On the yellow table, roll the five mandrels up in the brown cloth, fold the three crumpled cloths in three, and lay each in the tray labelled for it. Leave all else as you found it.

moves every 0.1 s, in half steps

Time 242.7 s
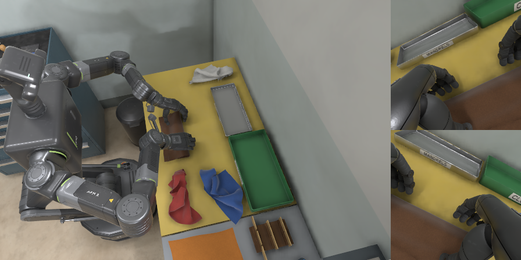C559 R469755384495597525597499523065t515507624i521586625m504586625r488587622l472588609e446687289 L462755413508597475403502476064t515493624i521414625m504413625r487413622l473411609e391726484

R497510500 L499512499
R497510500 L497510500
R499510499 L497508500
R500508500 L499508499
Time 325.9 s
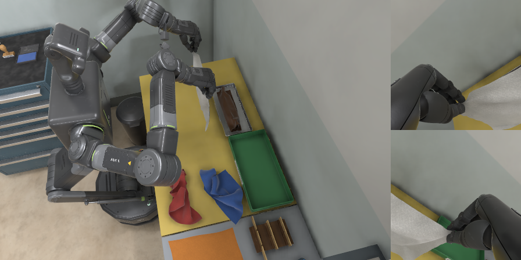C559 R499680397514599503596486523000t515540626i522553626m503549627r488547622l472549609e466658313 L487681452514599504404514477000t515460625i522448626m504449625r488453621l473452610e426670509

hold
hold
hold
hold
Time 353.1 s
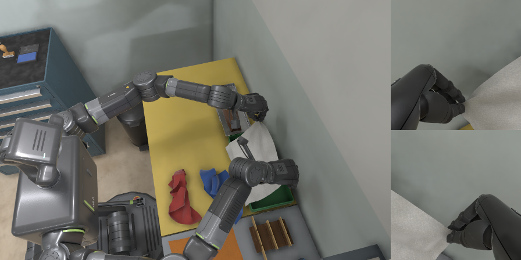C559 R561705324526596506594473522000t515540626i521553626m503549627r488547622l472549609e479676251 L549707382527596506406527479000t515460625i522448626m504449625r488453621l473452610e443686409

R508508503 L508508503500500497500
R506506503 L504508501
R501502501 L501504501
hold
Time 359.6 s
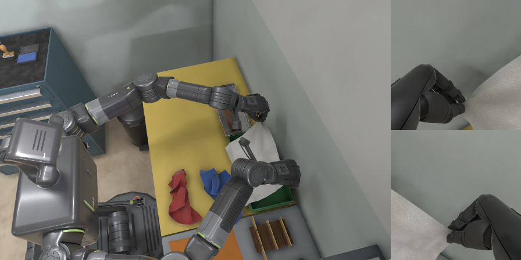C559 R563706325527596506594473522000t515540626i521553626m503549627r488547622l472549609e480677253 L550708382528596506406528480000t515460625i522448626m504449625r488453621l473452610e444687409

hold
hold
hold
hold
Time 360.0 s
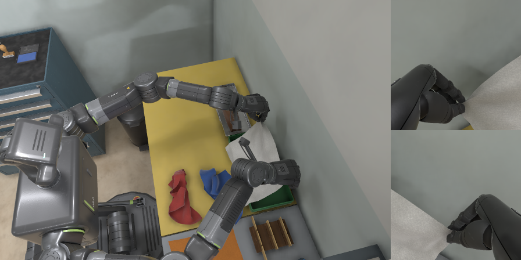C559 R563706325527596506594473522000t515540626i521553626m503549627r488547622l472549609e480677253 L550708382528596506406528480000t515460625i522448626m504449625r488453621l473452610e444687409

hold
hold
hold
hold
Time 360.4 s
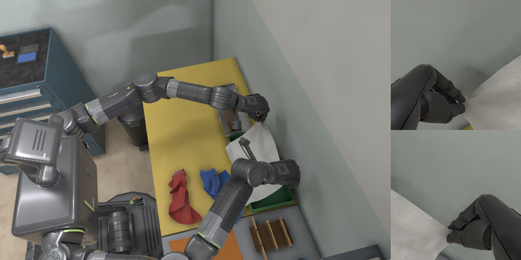C559 R563706325527596506594473522000t515540626i521553626m503549627r488547622l472549609e480677253 L550708382528596506406528480000t515460625i522448626m504449625r488453621l473452610e444687409

hold
hold
hold
hold
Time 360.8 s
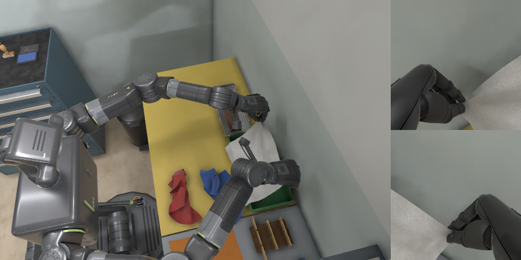C559 R563706325527596506594473522000t515540626i521553626m503549627r488547622l472549609e480677253 L550708382528596506406528480000t515460625i522448626m504449625r488453621l473452610e444687409

hold
hold
hold
hold
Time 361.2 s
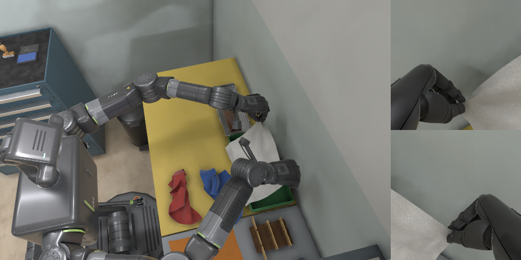C559 R563706325527596506594473522000t515540626i521553626m503549627r488547622l472549609e480677253 L550708382528596506406528479000t515460625i522448626m504449625r488453621l473452610e444687409

hold
hold
hold
hold
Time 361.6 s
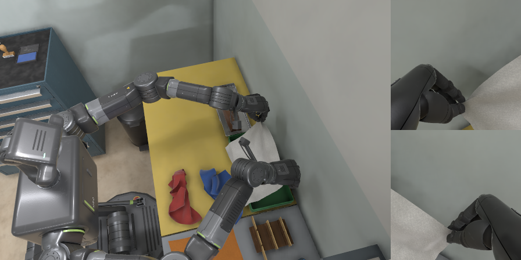C559 R563706325527596506594473522000t515540626i521553626m503549627r488547622l472549609e480677253 L550708382528596506406528480000t515460625i522448626m504449625r488453621l473452610e444687409

hold
hold
hold
hold
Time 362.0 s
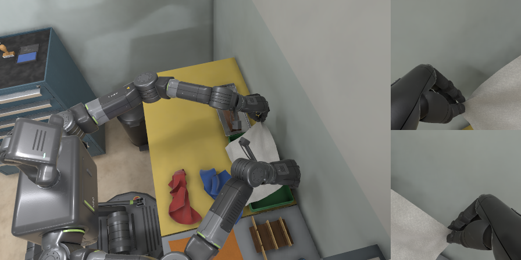C559 R563706325527596506594473522000t515540626i521553626m503549627r488547622l472549609e480677253 L550708382528596506406528480000t515460625i522448626m504449625r488453621l473452610e444687409

hold
hold
hold
hold
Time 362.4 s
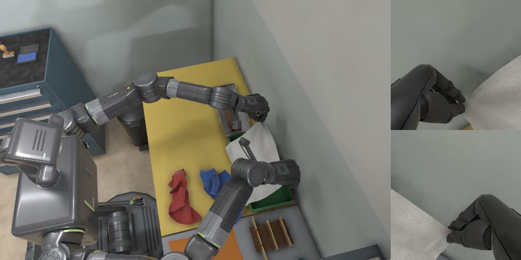C559 R563706325527596506594473522000t515540626i521553626m503549627r488547622l472549609e480677253 L550708382528596506406528480000t515460625i522448626m504449625r488453621l473452610e444687409

hold
hold
hold
hold
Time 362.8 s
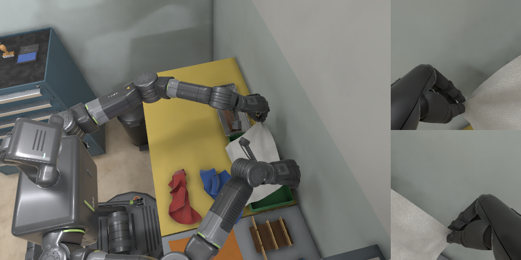C559 R563706325527596506594473522000t515540626i521553626m503549627r488547622l472549609e480677253 L550708382528596506406528479000t515460625i522448626m504449625r488453621l473452610e444687409

R496492499 L496492499
R493488499 L494488497499498501500
R490482499 L492482497500498503500
R489478497501502501500 L489478497500500503500
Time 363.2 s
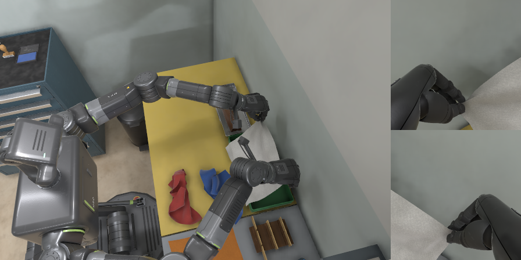C559 R562704324527596506594473521000t515540626i521553626m503549627r488547622l472549609e479676252 L549707382527596506406527479000t515460625i522448626m504449625r488453621l473452610e444686408

R484474496500502503500 L486474497500500503500
R483472494 L483472497499500504500
R482470496499500501500 L482470496
R482470496500500503500 L480470494500500503500
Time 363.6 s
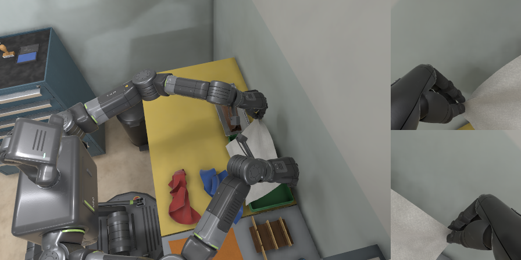C559 R559700324526597506594474521000t515540626i521553626m503549627r488547622l472549609e479674251 L547702382525597506406525479000t515460625i522448626m504449625r488453621l473452610e443684409

R479472496 L480470494500500503500
R477472494499500504500 L479470496499500504500e494480503
R477472494 L476470496499500504500
R477476494499500504500 L476476496
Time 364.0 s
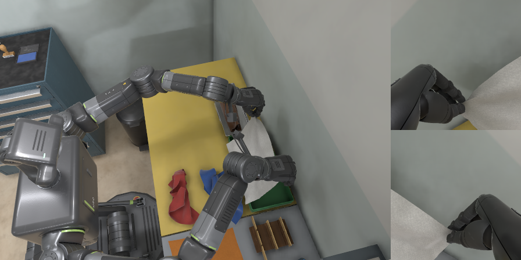C559 R555695323523597505595476521000t515540626i521553626m503549627r488547622l472549609e478671250 L542697381522597505405523478000t515460625i522448626m504449625r488453621l473452610e442680410

R480492494 L479492496
R482506496 L482508496
R486522497 L487524496
R490530499 L492530497
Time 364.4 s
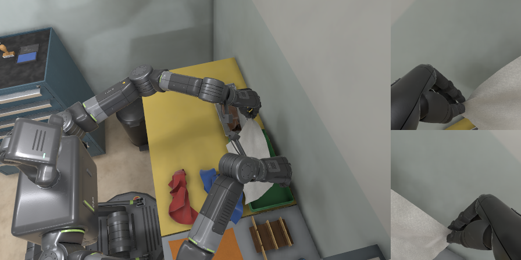C559 R552697322522597505595477521000t515540626i521553626m503549627r488547622l472549609e478671248 L540699380522597505405523478000t515460625i522448626m504449625r488453621l473452610e441681412

R494532497 L493532499
R496532499501500499500 L496532499
R499530499 L497530500
R500528500 L500528500
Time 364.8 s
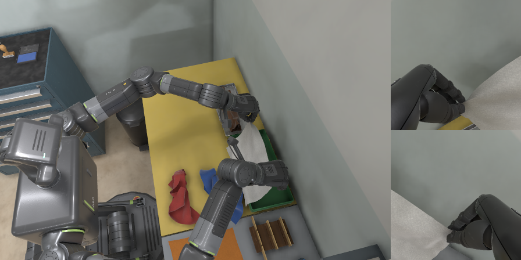C559 R552703322523597505595477521000t515540626i521553626m503549627r488547622l472549609e478674246 L539705380522597505405523478000t515460625i522448626m504449625r488453621l473452610e440685413

R501526501 L501526501500500497500
R503522503500500497500 L504522501
R504518501 L504518501
R503512500 L503512500
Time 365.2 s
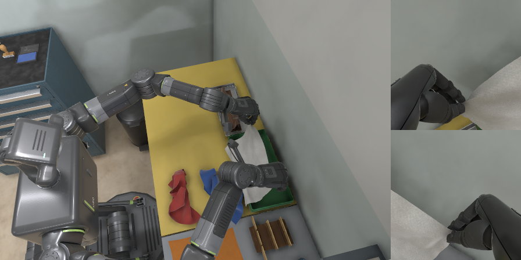C559 R553708322524597505595476521000t515540626i521553626m503549627r488547622l472549609e479676246 L540710380523597505405524478000t515460625i522448626m504449625r488453621l473452610e440688414

R501506499
hold
L497498500
hold
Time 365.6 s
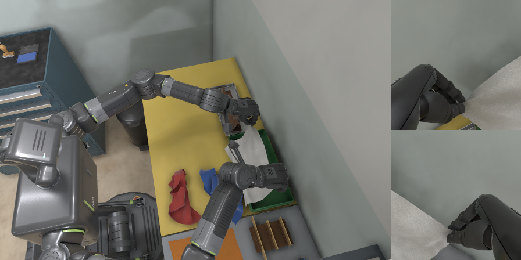C559 R553708322524597505595476521000t515540626i521553626m503549627r488547622l472549609e479677246 L541710380523597505405524479000t515460625i522448626m504449625r488453621l473452610e440688414

hold
hold
hold
hold
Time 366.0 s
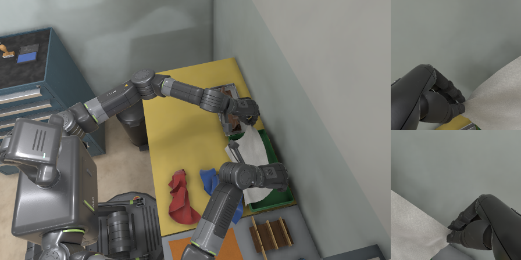C559 R553708322524597505595476521000t515540626i521553626m503549627r488547622l472549609e479677246 L541710380523597505405524478000t515460625i522448626m504449625r488453621l473452610e440688414

hold
hold
hold
hold
